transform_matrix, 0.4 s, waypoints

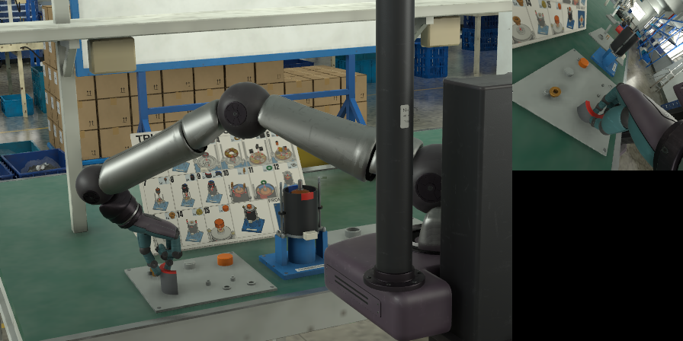R 533 344 52, 0 -7 -100, 6 -100 7, 0, tips 15 36 125, 16 56 126, 6 44 75, -10 40 66, -22 40 59. Base. Camera -1074 771 662, 90 -36 -24, -38 -93 -3
matrix: 0.998 0.062 0.001 0.533 0.062 -0.995 -0.072 0.344 -0.003 0.072 -0.997 0.052; gripper: 0.000; thumb: 0.015 0.036 0.125; index: 0.016 0.056 0.126; middle: 0.006 0.044 0.075; ring: -0.010 0.040 0.066; little: -0.022 0.040 0.059
base: 0.000 0.000 0.000

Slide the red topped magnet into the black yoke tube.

thumb: 0.017 0.053 0.118; index: 0.019 0.037 0.119; middle: 0.006 0.044 0.070; ring: -0.010 0.040 0.061; little: -0.020 0.040 0.056
